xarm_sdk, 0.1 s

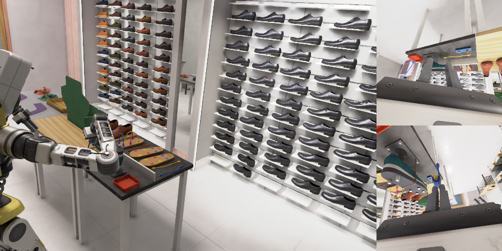R 395 -206 292, 31 54 -78, -87 50 0, 5. L 396 205 266, 31 -53 -79, 87 50 0, 29. Base. Camera -695 -1126 944, 88 31 -36, 36 -93 10
right.set_servo_cartesian([395.2, -206.1, 291.9, -179.7, 38.3, -119.7])
right.set_gripper_position(36)
left.set_servo_cartesian([396.4, 205.2, 265.6, -180.0, 38.0, 119.9])
left.set_gripper_position(223)
base.move(0.0, 0.0, 0.0)

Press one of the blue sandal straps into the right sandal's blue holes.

right.set_servo_cartesian([395.7, -206.1, 291.7, -179.8, 38.3, -119.8])
right.set_gripper_position(1)
left.set_servo_cartesian([396.9, 205.2, 265.3, -180.0, 38.0, 119.9])
base.move(0.8, 0.0, -0.6)
